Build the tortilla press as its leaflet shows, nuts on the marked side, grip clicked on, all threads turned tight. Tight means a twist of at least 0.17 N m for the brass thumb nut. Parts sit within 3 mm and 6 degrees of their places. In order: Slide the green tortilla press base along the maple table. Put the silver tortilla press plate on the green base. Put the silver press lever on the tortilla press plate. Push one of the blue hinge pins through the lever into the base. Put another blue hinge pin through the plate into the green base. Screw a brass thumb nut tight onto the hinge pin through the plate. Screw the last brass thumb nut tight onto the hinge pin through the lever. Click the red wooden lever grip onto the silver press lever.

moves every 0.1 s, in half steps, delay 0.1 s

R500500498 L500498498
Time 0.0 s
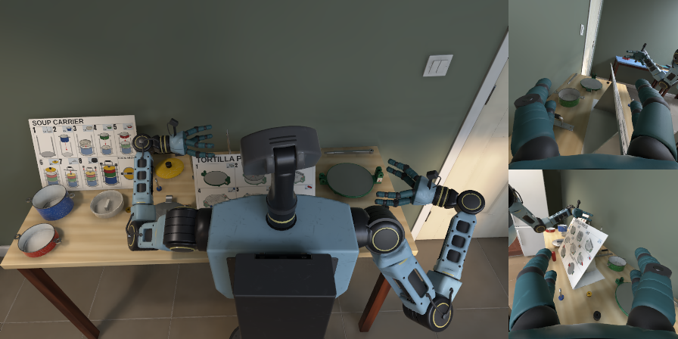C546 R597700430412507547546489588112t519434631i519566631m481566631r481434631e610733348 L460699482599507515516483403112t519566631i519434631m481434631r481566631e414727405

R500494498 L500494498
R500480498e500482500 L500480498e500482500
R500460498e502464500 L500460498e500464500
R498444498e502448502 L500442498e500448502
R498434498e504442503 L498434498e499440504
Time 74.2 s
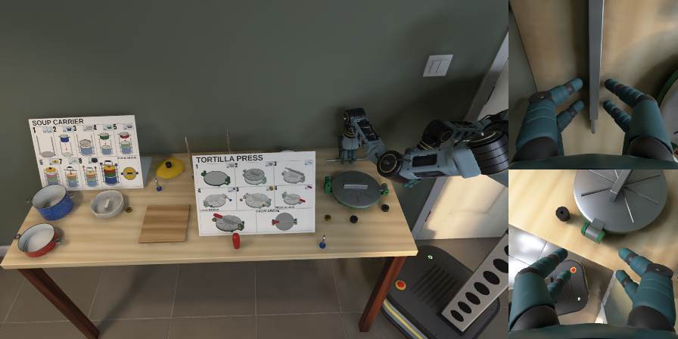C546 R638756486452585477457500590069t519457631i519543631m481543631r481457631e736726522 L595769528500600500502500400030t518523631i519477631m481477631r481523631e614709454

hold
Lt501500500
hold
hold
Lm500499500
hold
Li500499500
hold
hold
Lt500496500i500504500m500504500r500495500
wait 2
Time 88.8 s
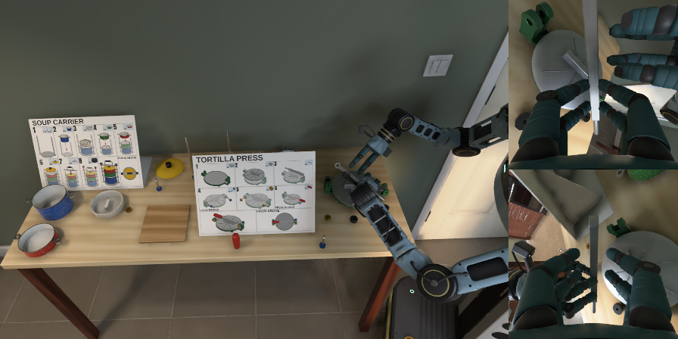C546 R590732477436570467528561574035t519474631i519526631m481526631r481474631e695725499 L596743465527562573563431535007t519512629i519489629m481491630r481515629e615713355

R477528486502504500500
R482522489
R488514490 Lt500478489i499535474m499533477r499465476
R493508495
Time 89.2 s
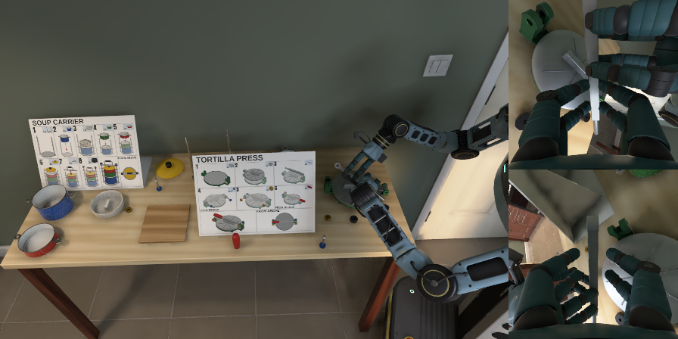C546 R586737475436570469530560574035t519474631i519526631m481526631r481474631e693726497 L596743464527562573563431535007t519512629i519489629m481491630r481515629e615713355

hold
hold
R502498498
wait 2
Rt500505500i500495500m500495500r500505500
hold
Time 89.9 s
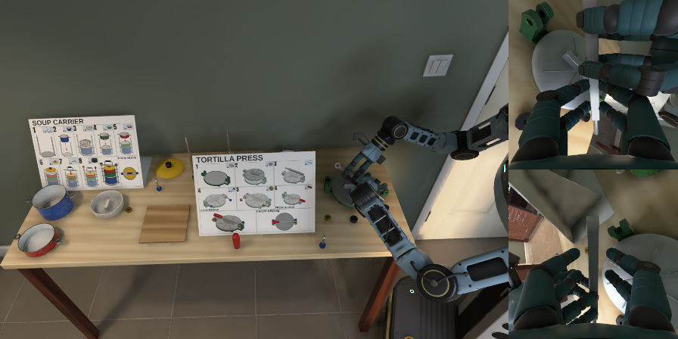C546 R585737475436570469530560574035t519474631i519526631m481526631r481474631e692726496 L596743464527562573563431535007t519513629i519489629m481491630r481515629e615713355

Rt500505500i500495500m500495500r500505500
Rt500505500i500495500m500495500r500505500
Rt500505500i500495500m500495500r500505500
Rt500505500i500495500m500495500r500505500
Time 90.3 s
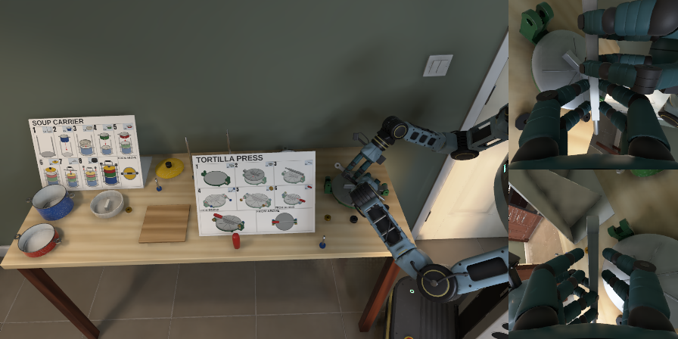C546 R585737475436570469530560574023t519481631i519520631m481520631r481480631e692726496 L596743464527562573563431535007t519513629i519489629m481491630r481515629e615713355

Rt500505500i500495500m500495500r500505500 Li499535474m499533478r499465476
Rt500505500i500495500m500495500r500505500 Li499535474m499533478r499465476
Rt500505500i500495500m500495500r500505500 Li499535473m499533477r499465475
Rt500501500i500495500m500495500r500505500
Rt500502499i500498499m500498499r500502499
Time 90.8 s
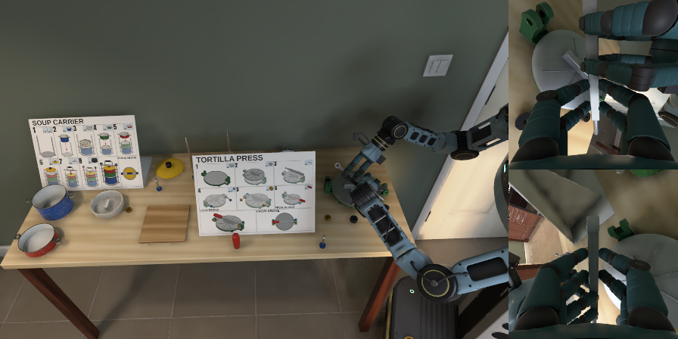C546 R585737475436570469530560574011t519487632i519514632m481514632r481486632e692726496 L596743464527562573563431535007t519512629i519489629m481491630r481514629e615713355

Rt500512495i500482492m500482492r500517492
Rt500523488i500468481m500468481r500532481
Rt500528483i500460471m500460471r500540471 Li499535474m499533477r499465476
Rr500538472
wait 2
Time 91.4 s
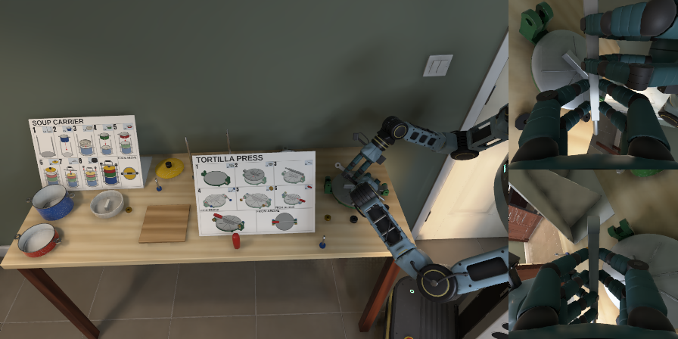C546 R585738475436570469530560574007t519489630i519512631m481512631r481489631e692726496 L596743465527562573564431535008t519513630i519489629m481491630r481515629e615713355

Lt500488495i499520489m499518490r499480490
Lt500501500i500501500m500499500r500499500
Lt500502500i500498500m500498500r500502500
Lt500504500i500496500m500496500r500504500
Lt500510500i500490500m500486500r500510500
Lt500512501i500487501m500484500r500513501
Lt500508501i500490502m500488501r500508502
Li500494501r500502501
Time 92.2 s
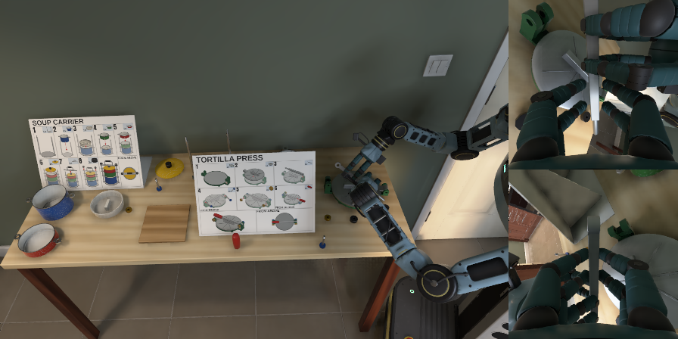C546 R585738475436570469530560574007t519489630i519512631m481512631r481489631e692726496 L596743464527562573564431535026t519522630i519480630m481480630r481523630e615713355

Lr500499501
hold
L502498498
L501496494
L498490488
Rt500525486i500461471m500461471 L494480477
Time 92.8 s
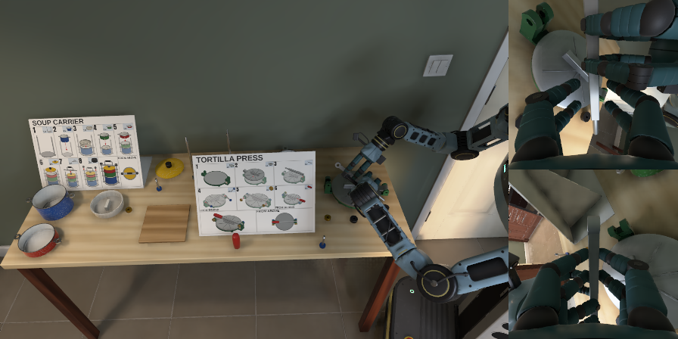C546 R585738475436570469530560574007t519489630i519512631m481512631r481489631e692726496 L596743464527562573564431535035t519526631i519475631m481474631r481526631e615713355

L490470465
L483458450
L482454446e486480458
L483460452
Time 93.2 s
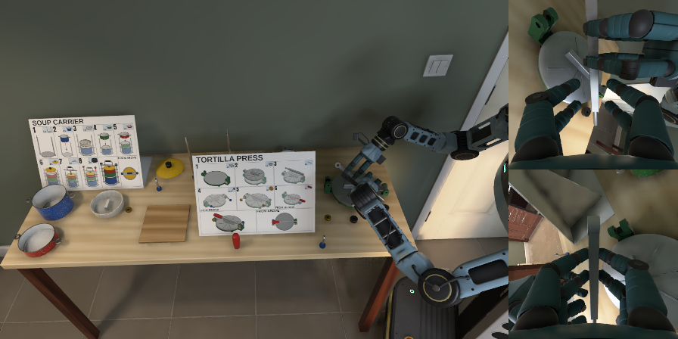C546 R585738475436570469530560574007t519489630i519512631m481512631r481489631e692726496 L595739460527562574564431535035t519526631i519474631m481474631r481526631e614712351

L490470465
hold
hold
hold
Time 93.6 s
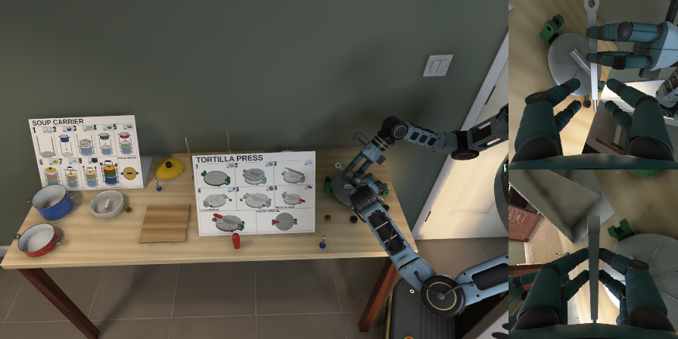C546 R585738475436570469530560574007t519489630i519512631m481512631r481489631e692726496 L592734454527562574564431535035t519526631i519474631m481474631r481526631e613709346

hold
hold
R502500500503498495500
R500502502509496492500
R497506507518490485500
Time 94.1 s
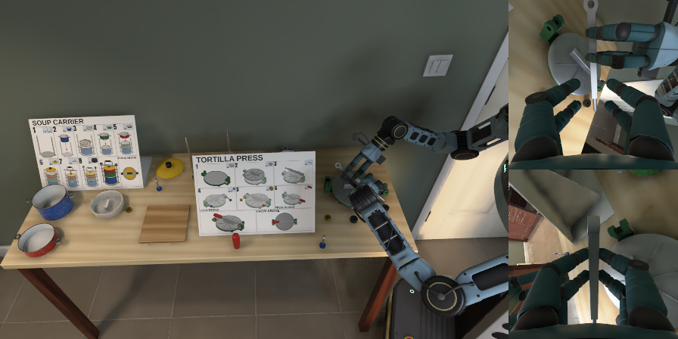C546 R585738475437571469530559575007t519489630i519512631m481512631r481489631e692726496 L592733453527562573563431535035t519526631i519474631m481474631r481526631e613709346

R494510511526484477500
R490512514535478469500
R489514516542474464500
R489516518544472460500
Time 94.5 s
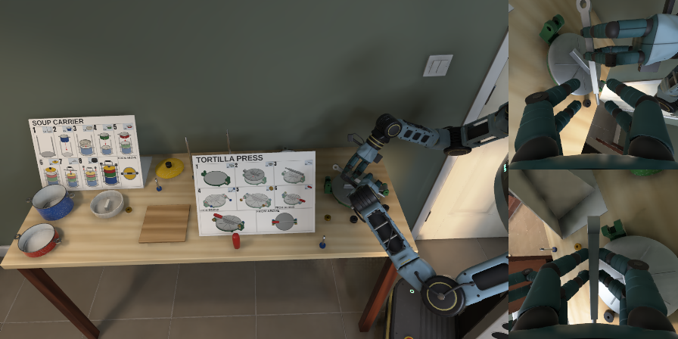C546 R584740477448582475529544585007t519489630i519512631m481512631r481489631e685723499 L592733453527562573564431535035t519526631i519474631m481474631r481526631e613709346

R489516518543470458500
R489516518541468456500
R489516518537468457500
R491516516532472460500
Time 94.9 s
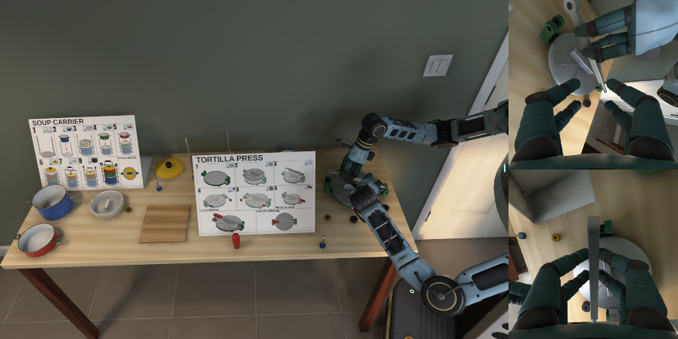C546 R583744480472595489521517596007t519489630i519512631m481512631r481489630e672715500 L592733453527562573564431535035t519526631i519474631m481474631r481526631e613709346

R492520514524476465500
R495520509518484476500
R499520506512490486500
R502516502
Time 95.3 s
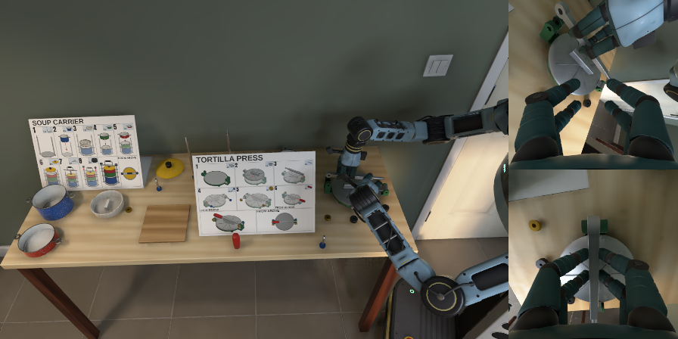C546 R581747482490600500510501600007t519489630i519512631m481512631r481489631e661708497 L592733453527562573563431535035t519526631i519474631m481474631r481526631e613709346

R502512500
hold
R502502500
hold
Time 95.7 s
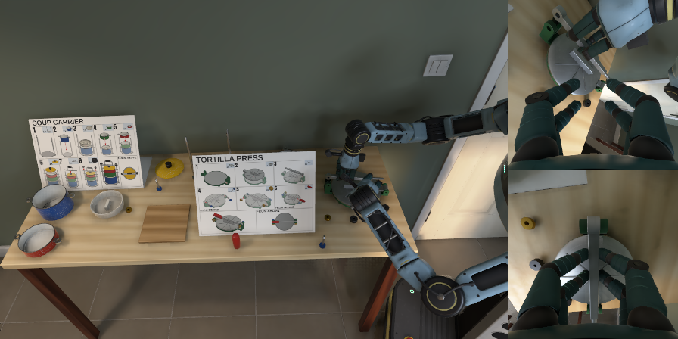C546 R581749483492600502508499600007t519489630i519512631m481512631r481489631e660708496 L592733453527562573563431535035t519526631i519474631m481474631r481526631e613709346

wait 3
Rt500524486i500461470m500461470
hold
hold
R504500499500498500500
hold
R506502499498498498500
R506502499498498498500
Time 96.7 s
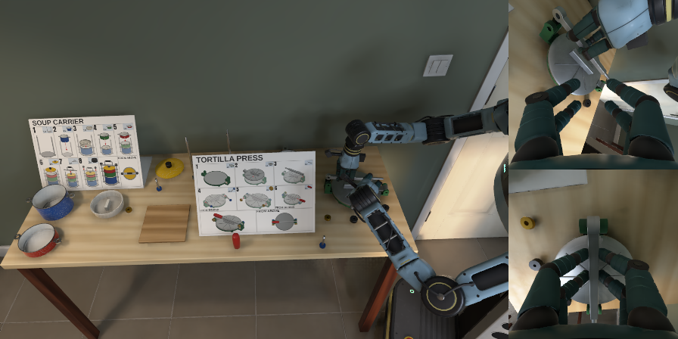C546 R582750483492600502508499600007t519489630i519512631m481512631r481489631e660708496 L592733453527562573563431535035t519526631i519474631m481474631r481526631e613709346

R504502499
R504502499
R502502500
R502502500
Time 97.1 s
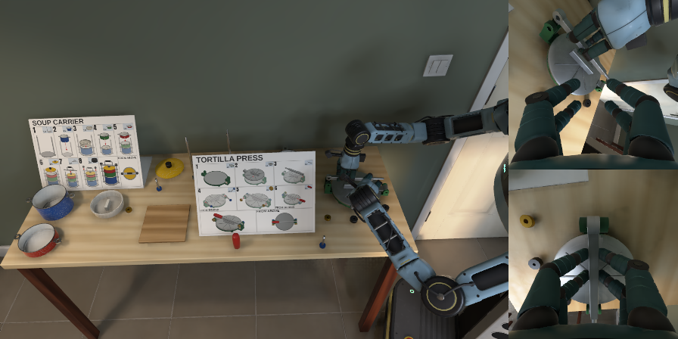C546 R582750483493600501507500600007t519489630i519512631m481512631r481489631e661708496 L592733453527562573563431535035t519526631i519474631m481474631r481526631e613709346

R502502500
R504502497
R503502495
hold
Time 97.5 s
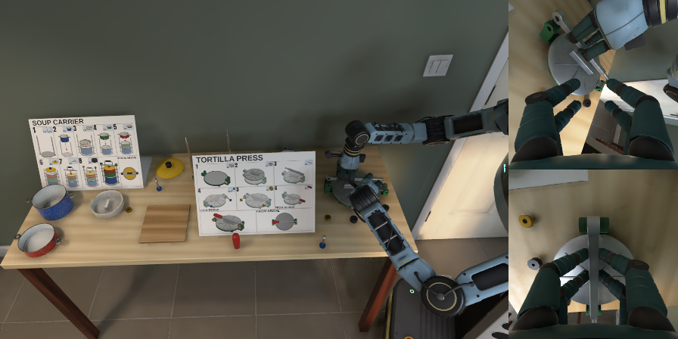C546 R582751483493600500507500600007t519489630i519512631m481512631r481489631e661708496 L592733453527562573563431535035t519526631i519474631m481474631r481526631e613709346

R502502498
R502502502
hold
R503500504
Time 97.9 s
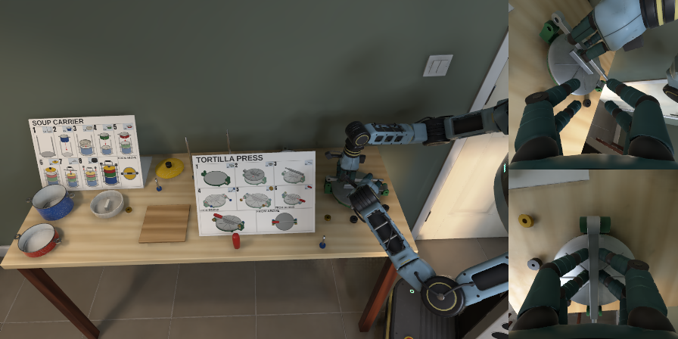C546 R582751482493600501507500600007t519489630i519512631m481512631r481489631e661709496 L592733453527562573563431535035t519526631i519474631m481474631r481526631e613709346

R502502502
hold
R502502500
R502504498
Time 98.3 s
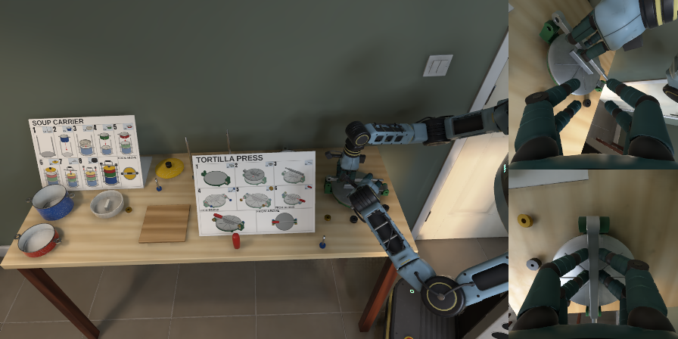C546 R582752483492600500507500600007t519489630i519512631m481512631r481489631e661709496 L592733453527562573563431535035t519526631i519474631m481474631r481526631e613709346

hold
R502506498
R502508500
R502512500
R502516500
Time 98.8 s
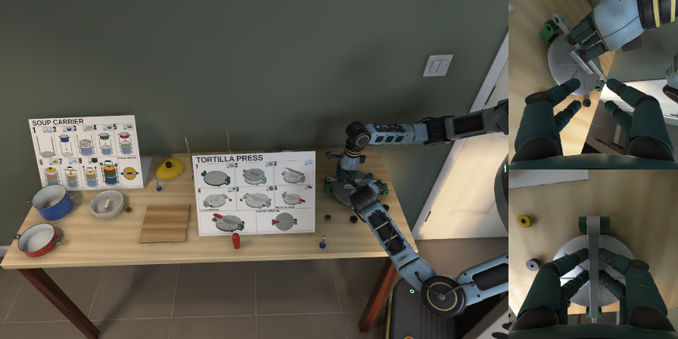C546 R582752483492600501507500600007t519489630i519512631m481512631r481489631e661709496 L592733453527562573564431535035t519526631i519474631m481474631r481526631e613709346

R502518500
R500520500t500524488m500461469
R500520500
hold
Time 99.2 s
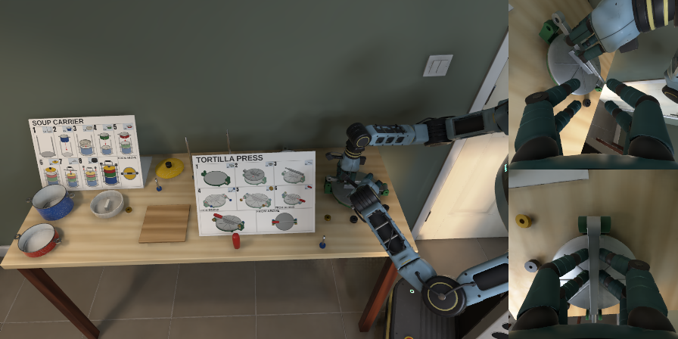C546 R582753483491600500507500600007t519489629i519512630m481512631r481489631e662710496 L592733453527562573564431535035t519526631i519474631m481474631r481526631e613709346

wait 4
Rt500526485i500462473m500462472
hold
hold
R500510500
